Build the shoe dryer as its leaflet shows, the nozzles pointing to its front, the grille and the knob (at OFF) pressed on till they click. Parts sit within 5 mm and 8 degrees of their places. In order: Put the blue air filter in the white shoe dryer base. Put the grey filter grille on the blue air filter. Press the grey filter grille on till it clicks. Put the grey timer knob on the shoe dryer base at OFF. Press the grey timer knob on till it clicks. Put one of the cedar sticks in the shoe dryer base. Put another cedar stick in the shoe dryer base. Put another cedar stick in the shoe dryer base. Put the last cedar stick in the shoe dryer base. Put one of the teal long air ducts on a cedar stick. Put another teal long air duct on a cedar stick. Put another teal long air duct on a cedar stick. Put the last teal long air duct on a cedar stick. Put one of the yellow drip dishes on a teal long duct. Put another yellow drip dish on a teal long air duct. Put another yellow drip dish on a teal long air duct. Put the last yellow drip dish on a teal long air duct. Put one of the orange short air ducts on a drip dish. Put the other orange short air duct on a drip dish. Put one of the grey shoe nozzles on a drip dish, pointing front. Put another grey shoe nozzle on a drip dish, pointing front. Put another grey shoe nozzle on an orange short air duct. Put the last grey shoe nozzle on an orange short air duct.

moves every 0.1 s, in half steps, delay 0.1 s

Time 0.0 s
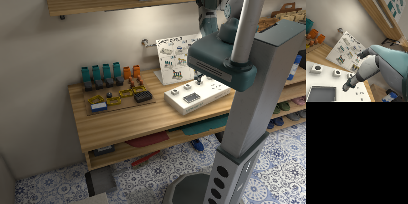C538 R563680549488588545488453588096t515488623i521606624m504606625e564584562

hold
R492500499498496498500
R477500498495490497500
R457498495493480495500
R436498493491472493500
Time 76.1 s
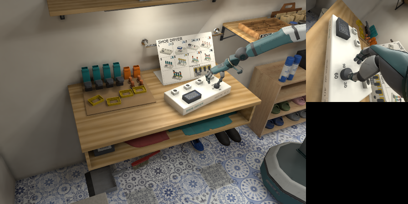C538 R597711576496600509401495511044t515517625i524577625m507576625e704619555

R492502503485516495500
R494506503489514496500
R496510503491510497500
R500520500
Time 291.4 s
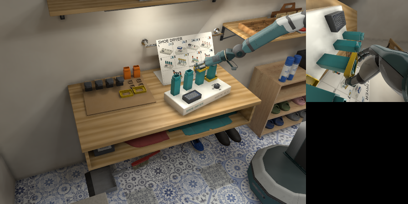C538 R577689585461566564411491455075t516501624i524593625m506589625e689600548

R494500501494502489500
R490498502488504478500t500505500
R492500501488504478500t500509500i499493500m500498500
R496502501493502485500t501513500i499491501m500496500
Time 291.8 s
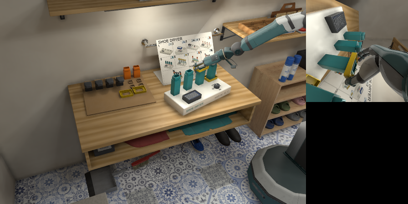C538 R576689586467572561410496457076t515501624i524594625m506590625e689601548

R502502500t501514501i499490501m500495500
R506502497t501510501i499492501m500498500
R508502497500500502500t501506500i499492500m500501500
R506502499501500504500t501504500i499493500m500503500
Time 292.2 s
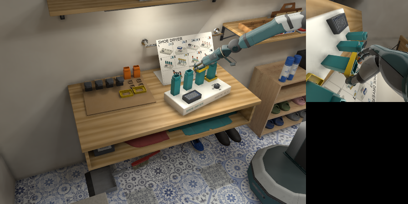C538 R576690586473576559410501457072t515504625i524595625m506585625e688602549

R504504499504500510500t501504500m500503500
R504506499504500513500t501504500i500495501
R502506500505500515500t500504500m500502500
R500506500504500513500t500503500
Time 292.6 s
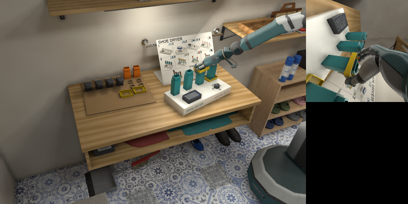C538 R577691585468573561410496457074t516502624i524594625m506588625e689601548

R500506500504500510500i499496500
R500502500501500504500
hold
hold
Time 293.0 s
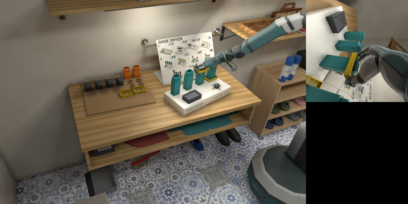C538 R577691585463569562410491457076t516501624i524594625m506590625e689601548

R500518500i500496501
R500536500
R500550500
R500554500
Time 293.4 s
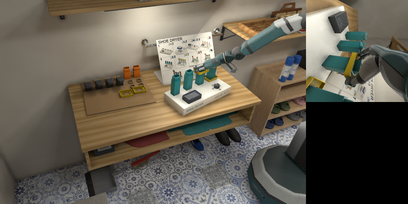C538 R577696585463569562410491457076t516501624i524594625m506590625e686604549

R500558500t500505500
R500556500t500505501i500495500
R500554498
R500550498
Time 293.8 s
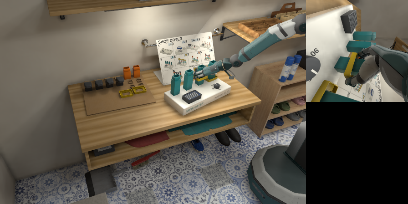C538 R577707585463569562410491457075t515501624i524594625m506590625e682609550

R500540500t500506500m500499500
R500530500t501510500i499493501m500497500
Rt501511501i499492501
R502504498t501509501i499493501
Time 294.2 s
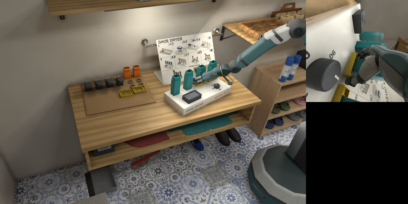C538 R577716585463569562410491457074t515502624i524594625m506588625e679615551

Rt501506501i499494501m500501500
R500502500t501504500
Rt501503500i500495500
Rt500501500i500499500m500499500
Rt500499500i500502500m500501500
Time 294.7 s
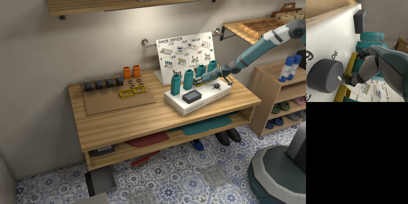C538 R577716585463569562410491457074t515502624i524594625m506588625e679615551

Rt500498500i500504500m500503500
Rt500496500i500505500m500505500
Rt500494500i500506500m500513500
Ri500501500m500514500
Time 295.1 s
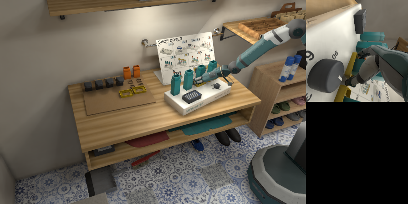C538 R577717585463569562410491457081t515498624i524600625m506590625e679615551

Rm501514499
R500496500m501503499
R500478500i500499500m500498500
R500456500m500496501
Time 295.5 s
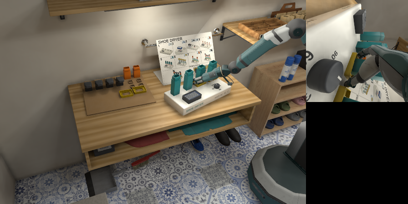C538 R577716585463569562410491457091t515495624i524600625m507603624e679615551

R500430500
R500408500
R500396500
R502398502
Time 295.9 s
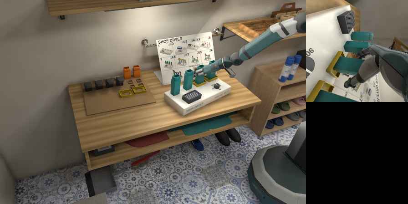C538 R577697585463569562410491457089t515495624i524599625m506599625e686604549

R509408503496504501500
R519422507488508500500t501505500i500494500m500495500
R534456510480516499500
R545488514472522501500t500505500i500494500m500495500
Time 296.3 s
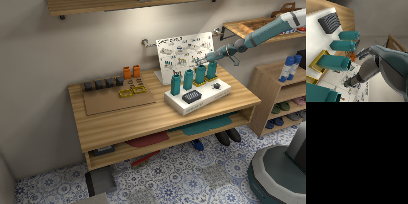C538 R581681586467574558408487464081t515499624i523594625m506596625e695595547

R548504518470524501500t500505500i500496500m500495500
R546502518470526501500t500501500i500498500m500499500
R544498519470526501500t500505501i500496501m500498500
R540498519472526501500t500501500i500499500m500499500
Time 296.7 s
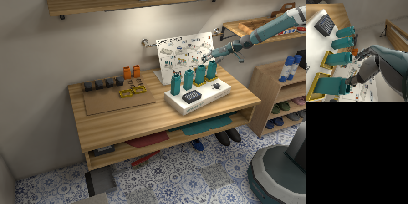C538 R592682589476586546403480485074t515502625i523590625m506592625e701591548

R538500520472526501500t500505500i500497500m500497500
R538498520472526503500t500509500i500495500m500495500
R538500522472528503500t500499500i500501500m500499500
R534498520472528503500
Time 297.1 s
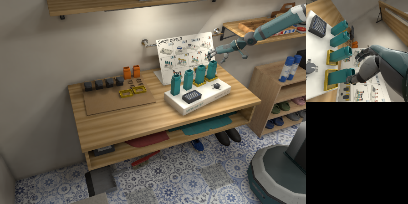C538 R600682592481593531403478509064t515509625i523586625m506588625e705588549

R532500523474528502500
R530500523474528502500
R528500523474528502500
R526500524474528502500
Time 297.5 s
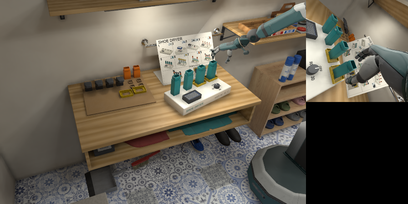C538 R606682596484597517407479531071t515504625i523590625m506590625e707587550

R525500524474530504500
R525500526476530504500
R523500526476530504500
R521500529476530504500
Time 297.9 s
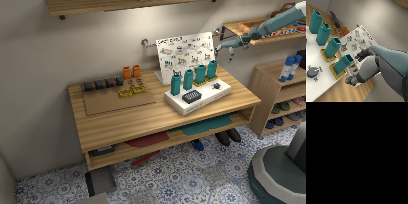C538 R612682601483598500419486557071t515504625i523590625m506590625e710586552

R519500529476530504500
R520500531476530504500
R518500531479530506500
R515500528481528505500
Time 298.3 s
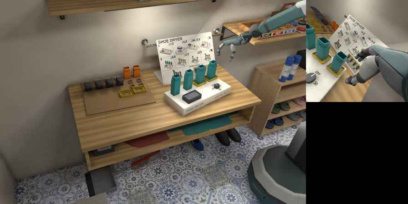C538 R615682606478597488434494575071t515504625i523590625m506590625e711586555

R510500523486520502500
R507502517490514502500
hold
hold
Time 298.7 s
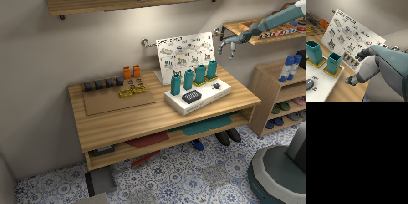C538 R617682610474595483444500583071t515504625i523590625m506590625e711586556

hold
R500500502 B501500500
B505500500
R500500500 B512500500
B518500500
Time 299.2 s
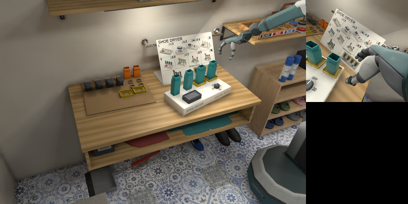C538 R616682610474595483444500583071t515504625i523590625m506590625e711586556

B524500499
B529500499
B535500499
B540500499
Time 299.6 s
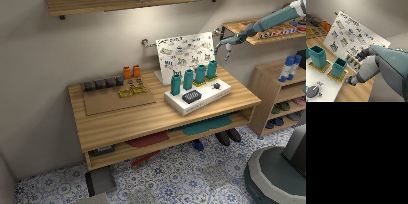C538 R605682605474595483443500582071t515504625i523590625m506590625e698586551

B546500500
B550500500
B554500500
B559500499
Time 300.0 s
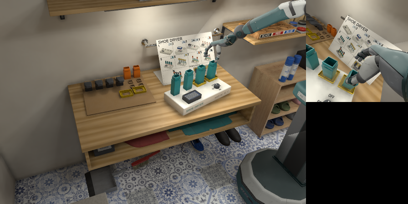C538 R587682598474595483443500582071t515504625i523590625m506590625e678586543

B562500500
B565500500
B568500500
B571500499
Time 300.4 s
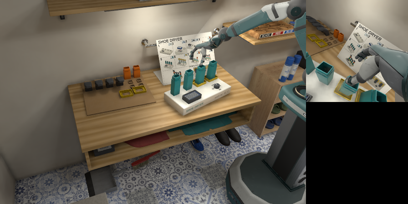C538 R561682588474595483444500583071t515504625i523590625m506590625e652586532

B572500500
B573500500
B574500500
B575500499
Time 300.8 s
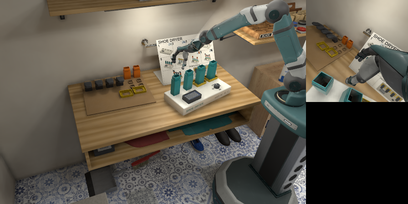C538 R536682578474595483444500583071t515504625i523590625m506590625e631586524

B575500499
B574500500
B572500500
B570500500
